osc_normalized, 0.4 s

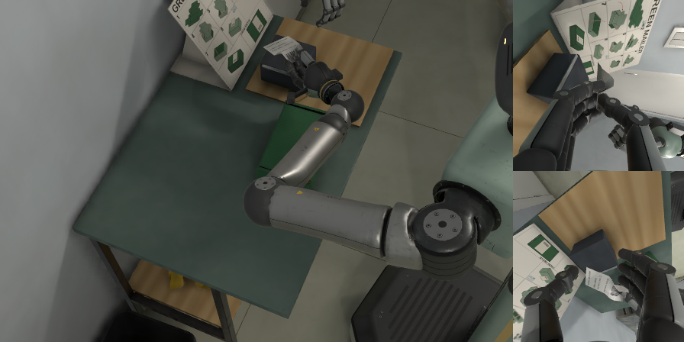R 670 -257 1002, 5 24 -97, -98 22 1, 60, tips 0 -40 145, 23 38 147, 0 38 146, -23 38 146. L 637 -123 962, 88 -39 -28, 24 -15 96, 0, tips 0 7 144, 23 1 145, 0 -6 147, -23 0 145. Base. Camera -17 823 2371, 33 -38 -86, -81 -59 -5

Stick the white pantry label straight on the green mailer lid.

[0.004, -0.002, 0.001, 0.000, 0.000, 0.000, 0.04, 0.000, 0.000, 0.000, 0.000, 0.000, 0.000, 0.000, 0.000, 0.000, 0.000, 0.000, 0.000, -0.095, -0.012, -0.011, -0.066, -0.077, 0.417, 1.00, 0.000, 0.000, 0.000, 0.000, 0.000, 0.000, 0.000, 0.006, -0.005, 0.000, 0.000, 0.000, 0.000, 0.000, 0.000]
